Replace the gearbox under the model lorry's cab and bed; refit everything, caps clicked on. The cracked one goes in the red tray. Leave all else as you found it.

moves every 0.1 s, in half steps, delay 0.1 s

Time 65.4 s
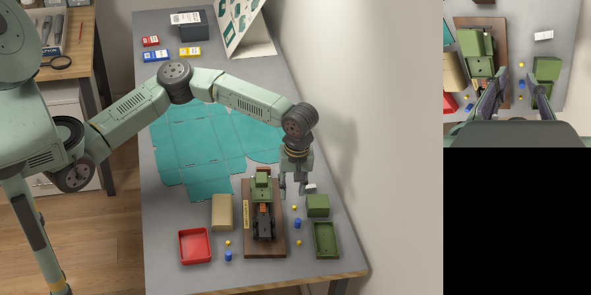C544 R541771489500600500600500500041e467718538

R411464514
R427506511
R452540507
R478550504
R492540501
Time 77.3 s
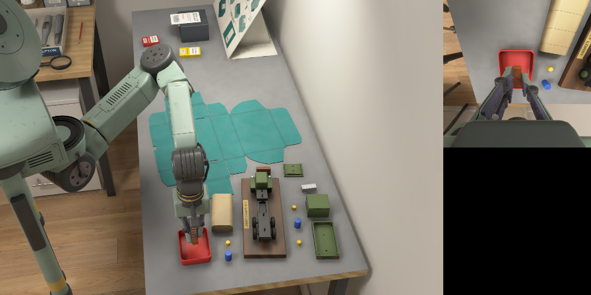C544 R478777458500600500599500515015e456711546

R496530494
R498530496
R500528498
R500524498
R500516500
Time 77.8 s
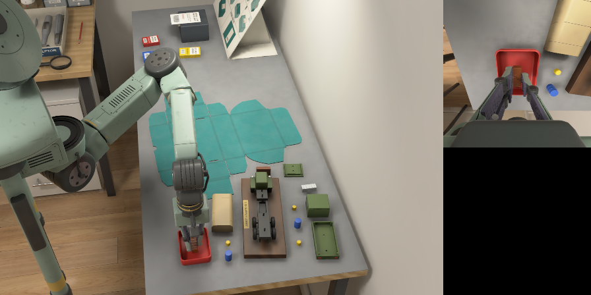C544 R477785457500600500599500515015e459714545

R500510500
hold
R500502500
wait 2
R500500500500500500510
hold
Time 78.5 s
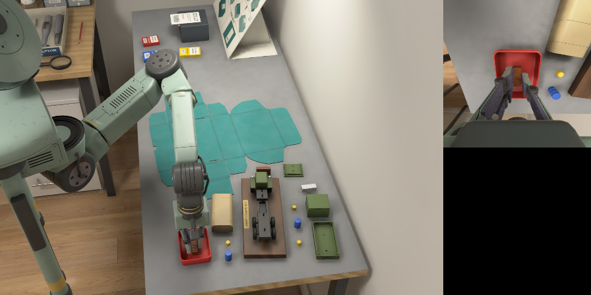C544 R477787457500600500599500515015e459715545

hold
hold
hold
hold
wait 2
R500482500
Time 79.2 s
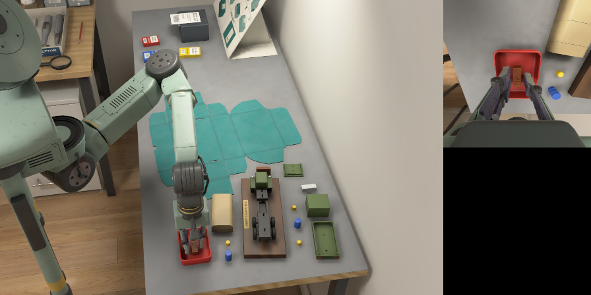C544 R477787457500600500599500515025e459715545

R500462500500500500505
R504444504500506500500
R515436511500514500500
R536446522500524502500
R554464534500532502500
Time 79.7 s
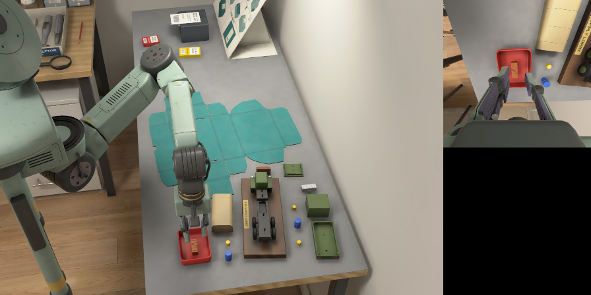C544 R479774458500600499600500508030e457711546

R563482542500534500500
R567490543500534498500
R567496541502534500500
R569498543502536500500
R571498543500536498500
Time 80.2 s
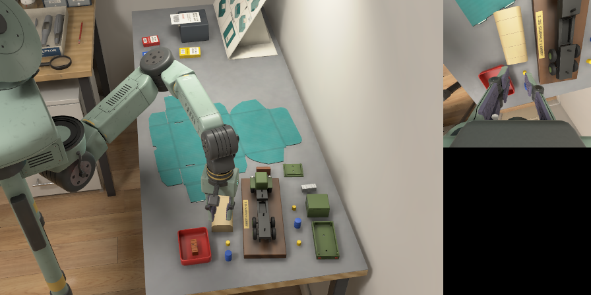C544 R497770469499600500597501476030e455716549

R567498545500534498500
R567498543502536498500
R569498543502536500500
R567498541500534500500
R569498543500536498500
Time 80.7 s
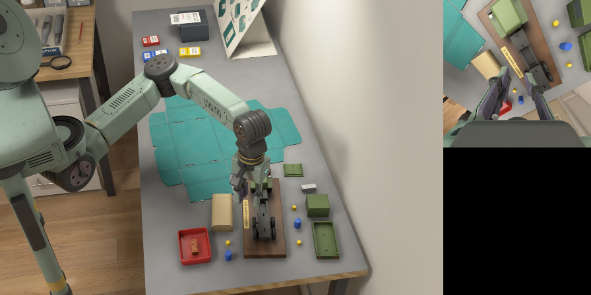C544 R515769482499600500584501446030e457721549

R569498543500536498500
R567498541500534498500
R567496541502536498500
R567496541502536498500
R567498541500534498500
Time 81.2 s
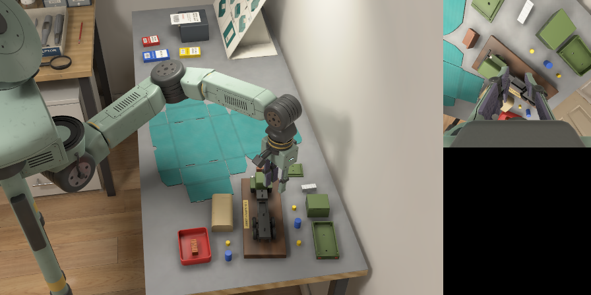C544 R534769493499600500561500421030e461724546

R569498543500534498500
R567500541502534498500
R567504541502536498500
R565516540500536498500
R556530534500532498500
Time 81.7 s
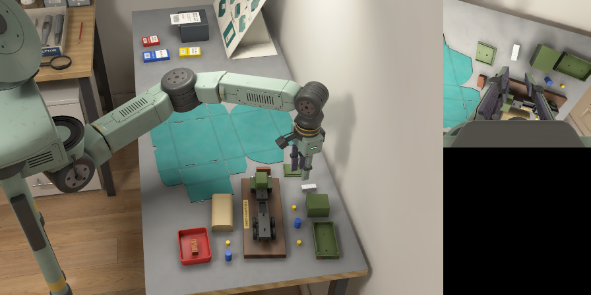C544 R552769505499600500533500405030e469725537

R538550521502524498500
R517566509502514498500
R506560500
R500542500
R500520498
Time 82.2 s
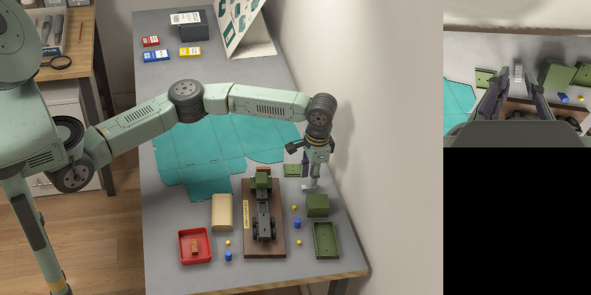C544 R559783509499600500518500402030e473731533

hold
hold
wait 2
R498502496500504500500
R494504494500508500500
R496510496500506500500
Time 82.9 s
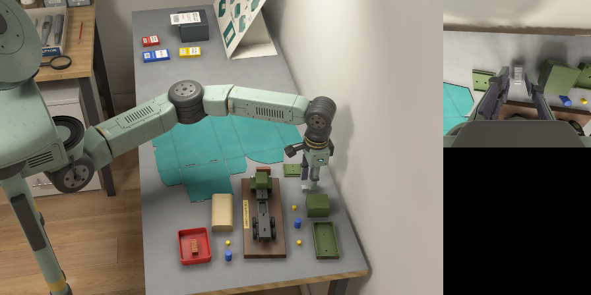C544 R559784509500600500517500401030e473733534

R498514500
R500514500
R500512500
R500508500
hold
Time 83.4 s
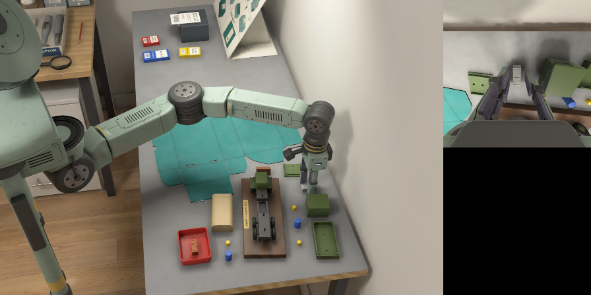C544 R558788508500600500514500401030e472734535

hold
R500500500500502500480
hold
hold
hold
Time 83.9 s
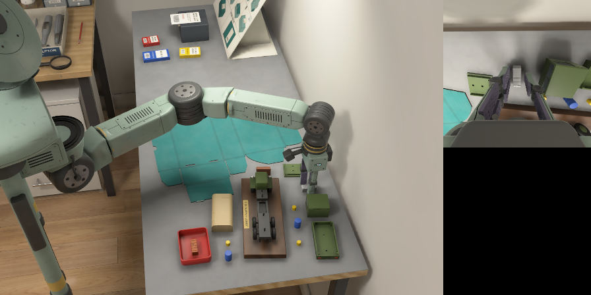C544 R558788508500600500513500401025e472734535

hold
hold
hold
R500500500500500500494
hold
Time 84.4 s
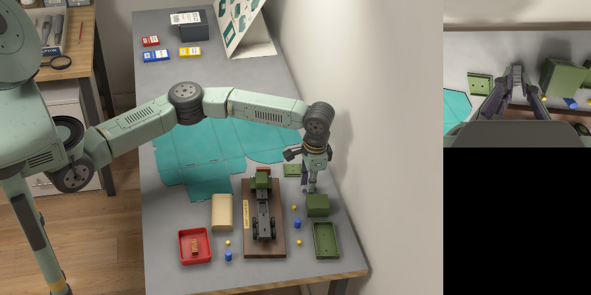C544 R558788508500600500513500401015e472734535

hold
hold
hold
R498484498500492500500
R494468496500482500500
R487462493500474500500
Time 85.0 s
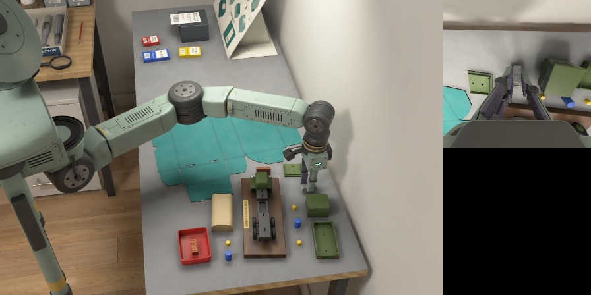C544 R558786508500600500517500402015e472734535

R481466485500468500500
R475472482500466500500
R471474480500464500500
R469476480500464502500
R468480476498464502500
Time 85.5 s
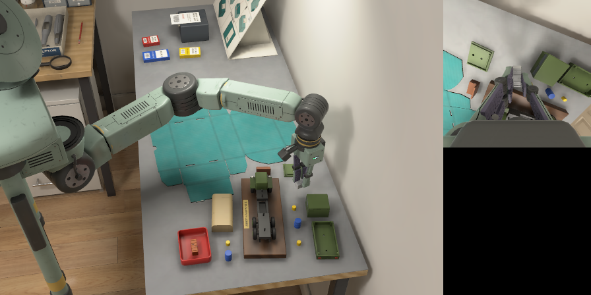C544 R552777504501600500547500412015e469729538

R468482476498464500500
R466482476500464500500
R466484476500466502500e493496509
R466486476500464502500
R466486476500464500500
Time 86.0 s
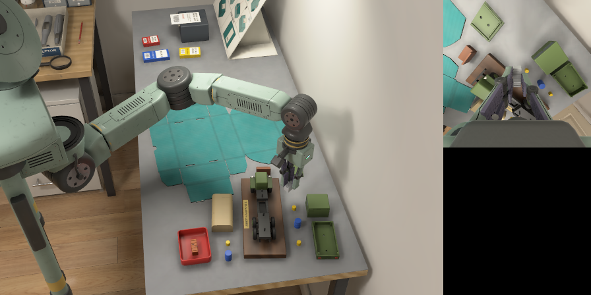C544 R542773497500600500573500432015e466726542

R466484476500464500500
R466484476498464502500
R466486476498464502500
R466488476500464500500
R464490474500464500500
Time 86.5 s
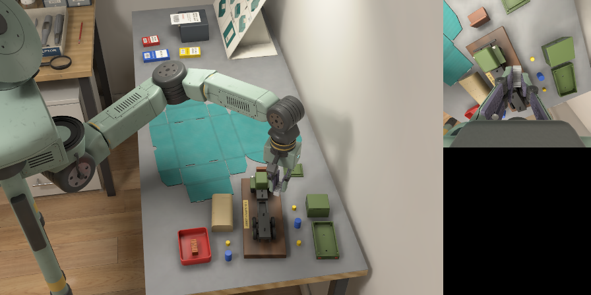C544 R533769491500600500592500461015e463724544

R464492474500464502500
R466498474500464502500
R470510478500464500500
R477522484500468500500
R485530491498478500500
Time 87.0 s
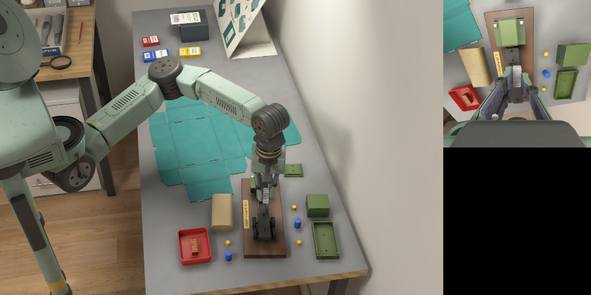C544 R524769484500600500600500494015e460721546

R496532498
R500522500
hold
hold
hold
hold
